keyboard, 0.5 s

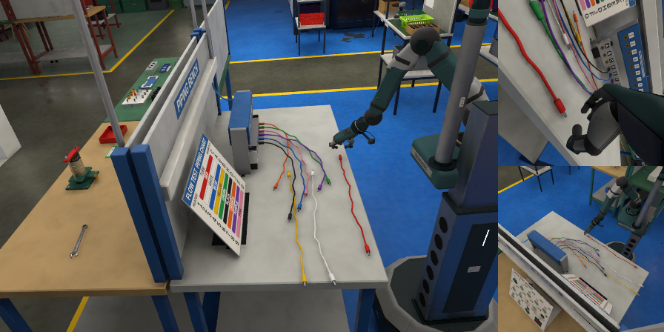R 353 928 1482, 3 91 42, -100 0 6, 15, tips 17 25 106, 17 68 108, 7 43 74. Base. Camera 964, -5 55 83, 100 9 0

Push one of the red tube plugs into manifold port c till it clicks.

> a9 f16 s31 q4 x11 thumb 1 9 -2 index 1 -10 -3 middle 0 -1 -2
